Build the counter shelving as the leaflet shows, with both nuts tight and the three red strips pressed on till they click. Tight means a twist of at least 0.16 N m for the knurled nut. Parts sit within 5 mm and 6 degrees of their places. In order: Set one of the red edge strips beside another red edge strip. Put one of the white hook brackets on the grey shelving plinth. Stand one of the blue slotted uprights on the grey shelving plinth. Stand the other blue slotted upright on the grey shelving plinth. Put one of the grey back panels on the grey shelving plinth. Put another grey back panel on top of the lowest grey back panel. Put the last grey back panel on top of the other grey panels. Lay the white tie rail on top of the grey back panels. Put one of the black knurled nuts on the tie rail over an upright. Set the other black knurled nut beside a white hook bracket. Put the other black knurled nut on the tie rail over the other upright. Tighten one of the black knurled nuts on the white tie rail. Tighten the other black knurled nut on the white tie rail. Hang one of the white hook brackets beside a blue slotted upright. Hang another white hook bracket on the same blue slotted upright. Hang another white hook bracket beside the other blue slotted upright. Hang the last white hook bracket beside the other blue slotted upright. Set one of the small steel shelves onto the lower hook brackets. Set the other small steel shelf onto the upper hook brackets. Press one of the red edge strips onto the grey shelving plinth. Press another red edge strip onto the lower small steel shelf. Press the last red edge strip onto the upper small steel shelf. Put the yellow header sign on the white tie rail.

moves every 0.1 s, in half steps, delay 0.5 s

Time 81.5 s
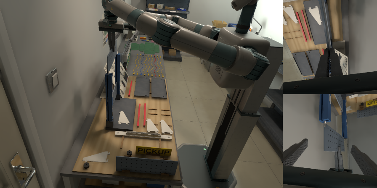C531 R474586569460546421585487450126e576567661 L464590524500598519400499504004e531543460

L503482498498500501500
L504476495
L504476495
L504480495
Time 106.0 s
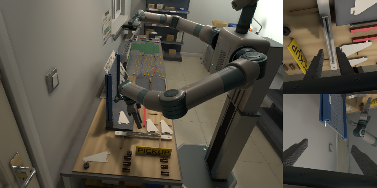C531 R474586569460546421585487450126e576567661 L512685469534594498504500600035e541598406

hold
hold
hold
L512528497
L524556497e508528502
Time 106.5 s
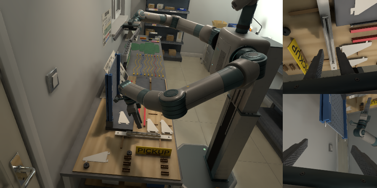C531 R474586569460546421585487450126e576567661 L512685470534594498504500600035e541598407

L535580495e513540502
L533582496e512542504
L529570499e510538508
L522554498
L515532498501500502500
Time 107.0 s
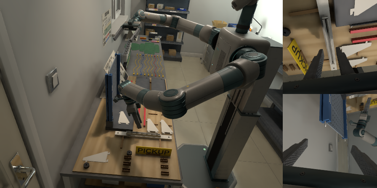C531 R474586569460546421585487450126e576567661 L512685470534594498504500600035e541598407

hold
L503504498
L502500499500500500465
hold
